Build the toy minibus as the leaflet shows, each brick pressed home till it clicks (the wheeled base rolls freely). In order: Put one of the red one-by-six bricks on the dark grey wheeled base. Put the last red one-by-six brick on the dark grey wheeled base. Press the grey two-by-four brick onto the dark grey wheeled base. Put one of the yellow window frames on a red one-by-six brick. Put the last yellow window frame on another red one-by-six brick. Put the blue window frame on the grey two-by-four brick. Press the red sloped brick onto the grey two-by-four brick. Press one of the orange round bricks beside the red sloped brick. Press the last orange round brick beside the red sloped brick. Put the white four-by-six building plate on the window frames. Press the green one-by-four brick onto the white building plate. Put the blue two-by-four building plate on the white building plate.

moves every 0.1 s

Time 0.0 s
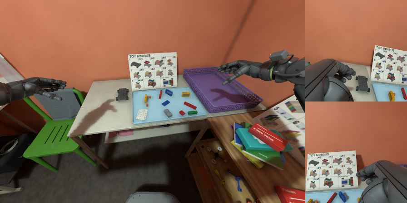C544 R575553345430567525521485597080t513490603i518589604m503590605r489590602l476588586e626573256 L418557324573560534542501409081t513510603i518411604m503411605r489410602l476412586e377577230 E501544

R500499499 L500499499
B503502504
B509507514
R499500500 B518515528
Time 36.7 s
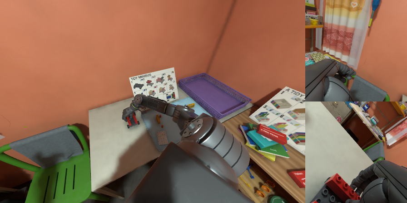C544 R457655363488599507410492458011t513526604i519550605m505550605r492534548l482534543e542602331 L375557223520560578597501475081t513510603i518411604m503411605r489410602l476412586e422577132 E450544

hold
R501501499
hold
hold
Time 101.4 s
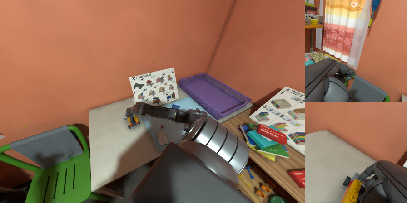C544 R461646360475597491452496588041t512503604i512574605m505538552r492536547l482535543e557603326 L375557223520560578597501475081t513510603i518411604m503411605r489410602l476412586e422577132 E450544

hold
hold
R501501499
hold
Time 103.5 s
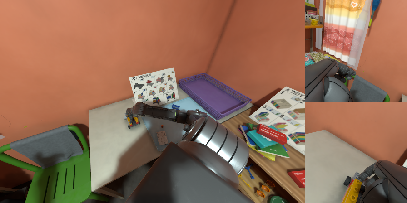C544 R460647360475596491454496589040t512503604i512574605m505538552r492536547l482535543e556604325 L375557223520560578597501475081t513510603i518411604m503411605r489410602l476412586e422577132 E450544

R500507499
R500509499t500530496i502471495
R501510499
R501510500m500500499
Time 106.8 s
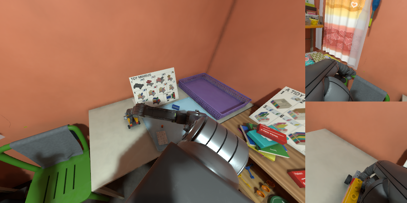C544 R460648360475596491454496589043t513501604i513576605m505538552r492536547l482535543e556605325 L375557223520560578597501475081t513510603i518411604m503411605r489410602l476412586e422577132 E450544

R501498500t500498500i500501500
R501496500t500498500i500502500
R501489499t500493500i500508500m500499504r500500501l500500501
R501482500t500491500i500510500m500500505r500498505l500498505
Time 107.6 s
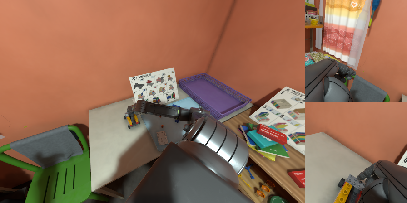C544 R464641362476597495452492588057t513492604i513585605m505537560r492534552l482533547e559601326 L375557223520560578597501475081t513510603i518411604m503411605r489410602l476412586e422577132 E450544

R544494518518494495500
R548497519521493494500r500500502
R549498520522492494500m500500501r500500502l500500501
R550499520522491493500
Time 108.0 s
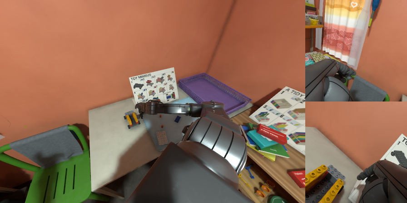C544 R479640369482597516445476580056t513492604i513585605m505537562r492534555l482532549e572591327 L375557223520559578597501475081t513510603i518411604m503411605r489410602l476412586e422577132 E450544

R553500521521490492500
R556501522520489491500
R559502523517488490500
R560503524514487489500
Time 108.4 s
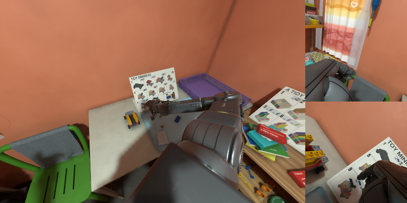C544 R497640377487593534434466567056t513492604i513585605m505537562r492534555l482532550e582576326 L375557223520559578597501475081t513510603i518411604m503411605r489410602l476412586e422577132 E450544

R561504526509487488500e523469488
R562504527504488488500e522481483
R558504525500491489500e518484485
R552503523497493491500e512487490
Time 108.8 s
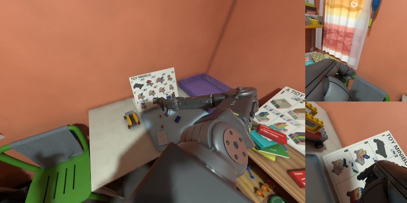C544 R516642385494593537422472556056t513492604i513585605m505537562r492534555l482532550e589568322 L375557223520559578597501475081t513510603i518411604m503411605r489410602l476412586e422577132 E450544

R545503520495495492500e508494492
R539503519494496494500e506499493
R535502517494496495500e504501495
R533503516493496496500e501500499
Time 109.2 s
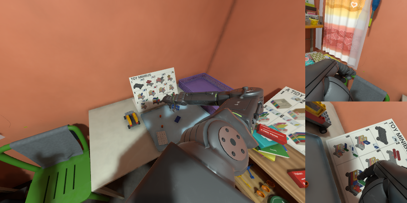C544 R529643391499595530418482554056t513492604i513585605m505537562r492534555l482532550e591566320 L375557223520560578597501475081t513510603i518411604m503411605r489410602l476412586e422577132 E450544

R532503515493496497500e500504499
R537504518492495497500e500517495
R545508522490493497500e496534493
R548512523489491498500e489538498
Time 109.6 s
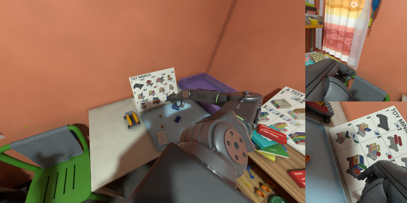C544 R542645397502598521414491551056t513492604i513585605m505537562r492534555l482532550e592570319 L375557223520560578597501475081t513510603i518411604m503411605r489410602l476412586e422577132 E450544

R545517521490491499500
R535518516493492500500
R523518510
R513514506499497500500
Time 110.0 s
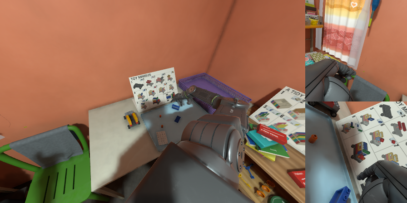C544 R552651402501599513411495545056t513492604i513585605m505537562r492534555l482532550e586580320 L375557223520560578597501475081t513510603i518411604m503411605r489410602l476412586e421577132 E450544

R506509502
hold
hold
hold
hold
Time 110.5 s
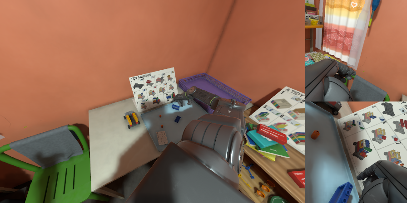C544 R553653402501599513410495544056t513492604i513585605m505537562r492534555l482532550e584583321 L375557223520560578597501475081t513510603i518411604m503411605r489410602l476412586e421577132 E450544

R500506499t500507500i500496500
R500513499i500496500
R500518499t500506500i500497500
R499518499t500505500i500501499
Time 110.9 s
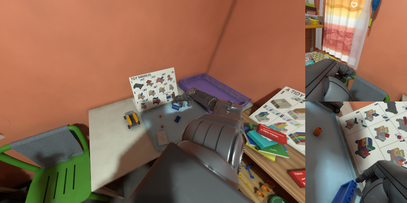C544 R553656402501599513410495544046t513498604i513578607m505537562r492534555l482532550e583585321 L375557223520560578597501475081t513510603i518411604m503411605r489410602l476412586e421577132 E450544

R499512499500499500500t500506500i500503498
R499506499t500506500
Rt500502500i500506498
Rt500505501i500501500m500500499r500500499
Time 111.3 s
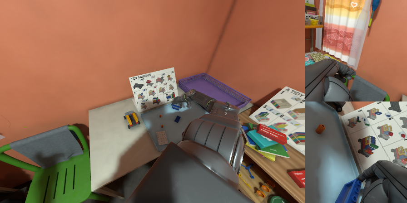C544 R553659402501599513410495543043t512502604i513579607m505537562r492534555l482532550e581587322 L375557224520560578597501475081t513510603i518411604m503411605r489410602l476412586e421577132 E450544

Rt500509501i500494501m500500497r500500497l500501498
Rt501511501i501491502l501500498
Rm500500497
Rt501510500i500491501m500500497r500500498l501500498
